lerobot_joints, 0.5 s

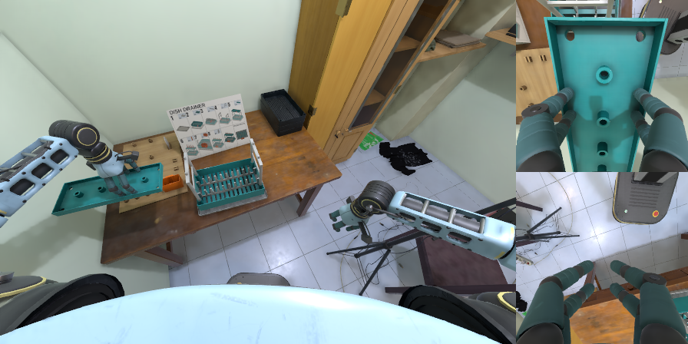R joints 32 74 -68 120 -122 68 134, 333 -298 209, 0 0 -100, -9 100 0, 22, tips 19 -19 131, 19 19 131, -19 19 131, -19 -19 131. L joints 19 73 -24 93 73 -87 28, 432 469 313, 1 0 -100, -95 -31 -1, 82, tips 18 52 133, 19 -47 133, -19 -47 133, -19 51 133. Torso joints 866. Base. Camera 124 3 835, 57 2 -82, 3 -100 0
{"right_j1.pos": 31.5, "right_j2.pos": 74.2, "right_j3.pos": -67.7, "right_j4.pos": 120.3, "right_j5.pos": -121.6, "right_j6.pos": 68.4, "right_j7.pos": 134.2, "right_grip.pos": 19, "right_thumb_x.pos": 18.6, "right_thumb_y.pos": -19.0, "right_thumb_z.pos": 131.1, "right_index_x.pos": 18.6, "right_index_y.pos": 18.9, "right_index_z.pos": 130.9, "right_middle_x.pos": -18.6, "right_middle_y.pos": 19.2, "right_middle_z.pos": 130.9, "right_ring_x.pos": -18.6, "right_ring_y.pos": -18.9, "right_ring_z.pos": 130.8, "left_j1.pos": 19.3, "left_j2.pos": 72.5, "left_j3.pos": -23.7, "left_j4.pos": 93.3, "left_j5.pos": 73.1, "left_j6.pos": -87.1, "left_j7.pos": 28.0, "left_grip.pos": 73, "left_thumb_x.pos": 18.5, "left_thumb_y.pos": 51.6, "left_thumb_z.pos": 132.6, "left_index_x.pos": 18.6, "left_index_y.pos": -46.6, "left_index_z.pos": 132.8, "left_middle_x.pos": -18.6, "left_middle_y.pos": -46.9, "left_middle_z.pos": 133.2, "left_ring_x.pos": -18.6, "left_ring_y.pos": 51.4, "left_ring_z.pos": 132.6, "t1.pos": 866.4, "forward.pos": 0.0, "left.pos": 0.0, "turn_left.pos": 0.0}

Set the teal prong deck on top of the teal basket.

{"right_j1.pos": 31.4, "right_j2.pos": 74.4, "right_j3.pos": -67.7, "right_j4.pos": 120.5, "right_j5.pos": -121.6, "right_j6.pos": 68.2, "right_j7.pos": 134.3, "right_grip.pos": 20, "right_thumb_x.pos": 18.6, "right_thumb_y.pos": -19.0, "right_thumb_z.pos": 130.3, "right_index_x.pos": 18.6, "right_index_y.pos": 19.6, "right_index_z.pos": 130.9, "right_middle_x.pos": -18.6, "right_middle_y.pos": 19.4, "right_middle_z.pos": 130.9, "right_ring_x.pos": -18.6, "right_ring_y.pos": -19.7, "right_ring_z.pos": 130.8, "left_j1.pos": 39.3, "left_j2.pos": 49.8, "left_j3.pos": -33.8, "left_j4.pos": 87.1, "left_j5.pos": 58.5, "left_j6.pos": -99.5, "left_j7.pos": 36.6, "left_grip.pos": 100, "left_thumb_x.pos": 19.5, "left_thumb_y.pos": 88.7, "left_thumb_z.pos": 116.1, "left_index_x.pos": 18.6, "left_index_y.pos": -97.8, "left_index_z.pos": 107.2, "left_middle_x.pos": -18.6, "left_middle_y.pos": -98.0, "left_middle_z.pos": 107.2, "left_ring_x.pos": -18.6, "left_ring_y.pos": 97.4, "left_ring_z.pos": 107.3, "t1.pos": 866.5, "forward.pos": 0.0, "left.pos": 0.0, "turn_left.pos": 0.0}
